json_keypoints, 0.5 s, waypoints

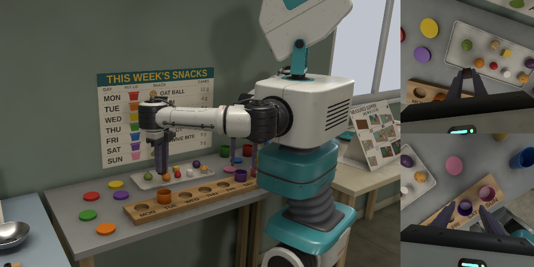R 326 -109 89, 0 1 -100, -86 -50 -1, 72. L 544 141 81, 1 0 -100, 16 -99 0, 26. Base. Camera -425 1019 633, 63 -72 -30, -75 -66 2
{"right": {"points": [326.2, -110.8, 209.2, 366.2, -86.2, 89.5, 286.4, -132.6, 88.9]}, "left": {"points": [542.9, 141.1, 201.1, 547.3, 118.1, 81.2, 539.8, 163.5, 81.1]}, "base": [0.0, 0.0, 0.000]}

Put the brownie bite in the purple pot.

{"right": {"points": [371.7, -277.5, 214.0, 402.5, -238.0, 95.6, 322.7, -284.4, 95.4]}, "left": {"points": [408.5, 0.3, 230.8, 412.9, -20.1, 110.7, 403.3, 21.4, 110.8]}}
